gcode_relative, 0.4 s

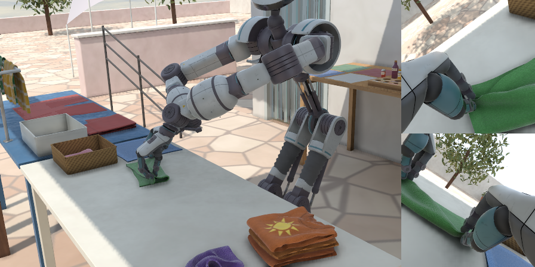R 743 -104 36, 55 0 -84, 84 -1 55, 0, tips 21 45 154, 30 65 156, 5 63 154. L 855 110 45, -4 -5 -100, -99 13 3, 0, tips 22 -44 154, 30 -65 155, 7 -62 153. Base. Camera 1583 1714 747, -49 -82 -30, -85 53 -5

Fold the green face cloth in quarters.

T2 G91 G1 X-4.6 Y1.3 Z-13.1 A0.7 B-1.8 C-0.6 S0.0
